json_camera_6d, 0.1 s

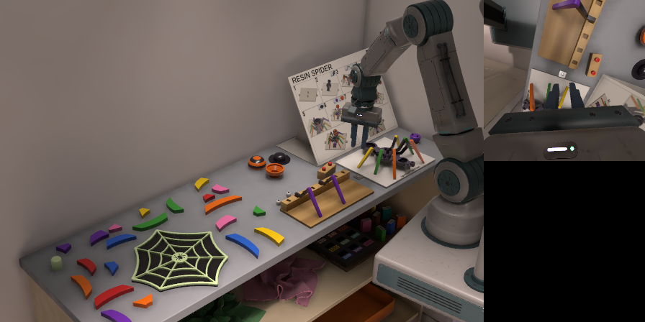R 354 -54 2070, 0 87 50, -92 -20 35, 20. Base. Camera 1108, 0 -87 -50
{"arm": {"position": [0.354, -0.054, 2.070], "rotation": [-0.400, 0.456, -0.795, -0.916, -0.203, 0.345], "gripper": 0.020}, "base": [0.000, 0.000, 0.000]}

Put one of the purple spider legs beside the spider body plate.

{"arm": {"position": [0.327, -0.043, 2.036], "rotation": [-0.036, 0.498, -0.867, -0.999, -0.021, 0.030], "gripper": 0.020}, "base": [0.000, 0.000, 0.000]}
